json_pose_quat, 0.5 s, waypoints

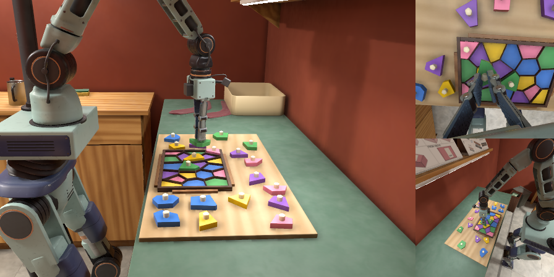R 433 112 110, 0 0 -100, 33 -94 0, 14. Base. Camera 386 -1007 477, 6 94 -32, 100 -6 2
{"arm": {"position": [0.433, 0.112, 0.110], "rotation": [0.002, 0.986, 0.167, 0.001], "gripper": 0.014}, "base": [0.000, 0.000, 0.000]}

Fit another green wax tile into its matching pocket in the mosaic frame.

{"arm": {"position": [0.420, 0.162, 0.080], "rotation": [0.001, 0.965, 0.261, 0.000], "gripper": 0.009}}
